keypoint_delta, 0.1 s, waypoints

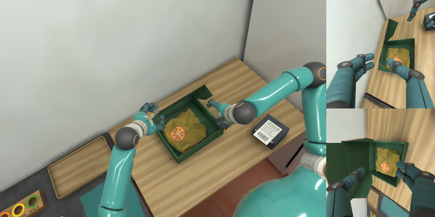R 86 909 550, -31 80 52, 52 60 -61, 69, tips 0 -44 145, 12 43 147, -12 43 147. L -142 814 512, 29 62 73, 60 48 -64, 28, tips 0 23 145, 12 -23 147, -12 -22 147. Base. Camera 1189, -12 83 54, 99 15 0

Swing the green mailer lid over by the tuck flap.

R500490497501503501499505487t500499500i500500500m500500500 L501502516508507486512501498t500501500i500500500m500501500 B500500500
